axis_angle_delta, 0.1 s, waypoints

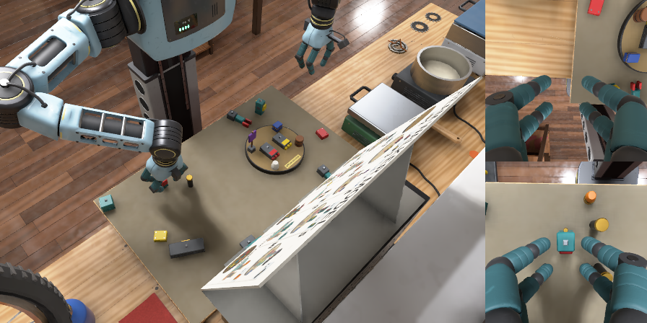R 312 -289 934, -26 -1 -97, -3 100 0, 34, tips 18 -25 131, 19 25 131, -19 25 131, -19 -25 131. L 343 237 1045, 0 0 -100, 4 -100 0, 34, tips 18 25 131, 19 -25 131, -19 -25 131, -19 25 131. Base. Camera 853 -526 1796, -42 40 -81, 67 74 2

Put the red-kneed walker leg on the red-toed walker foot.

right position: 0.0 0.0 -1.5; rotation: 0.38 -0.89 0.24 0.1; gripper: 3.5; index: 0.0 0.1 0.0; middle: 0.0 -0.1 0.0; ring: 0.0 0.1 0.0
left position: 0.0 0.1 0.0; gripper: 3.3; thumb: 0.0 0.0 0.0; index: 0.0 0.0 0.0; middle: 0.0 0.0 0.0; ring: 0.0 0.0 0.0
base: 0.0 0.0 0.0
